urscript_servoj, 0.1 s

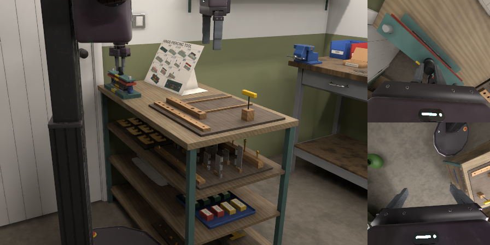R joints 11 129 -3 129 -70 35 130, 336 -372 1235, 0 0 -100, 0 100 0, 110. L joints 32 107 -100 72 -27 31 -49, 98 731 954, 0 -1 -100, 85 -52 0, 24. Torso joints 882. Base. Camera 80 -1381 1361, 17 93 -33, 98 -17 1
servoj([0.1879, 2.2534, -0.0526, 2.2441, -1.2267, 0.6155, 2.2658]) # right
rq_move(1) # right
servoj([0.5592, 1.8590, -1.7463, 1.2513, -0.4639, 0.5433, -0.8499]) # left
rq_move(198) # left
set_torso([0.882])
set_base([0.000, 0.000, 0.0000])

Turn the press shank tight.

servoj([0.1872, 2.2533, -0.0516, 2.2445, -1.2266, 0.6157, 2.2668]) # right
servoj([0.4209, 1.8582, -1.6781, 1.2596, -0.3790, 0.5539, -1.2568]) # left
rq_move(254) # left
set_base([0.000, 0.000, -0.0004])
